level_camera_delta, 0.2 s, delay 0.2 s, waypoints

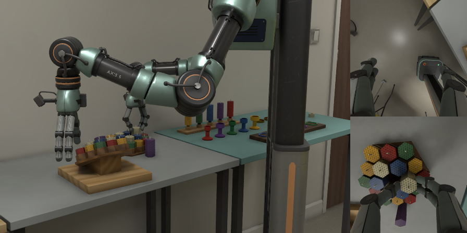R -159 522 2127, 0 100 0, 77 0 64, 29, tips 0 -24 145, 12 22 147, -12 23 146. L -256 360 1262, 0 100 0, 3 0 100, 126, tips 0 75 145, 12 -74 147, -12 -74 147. Base. Camera 608, 0 22 98, 100 -1 0

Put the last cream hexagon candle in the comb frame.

R500522500500498500484t500509497i500491497m500492498 L500500499 B500500500
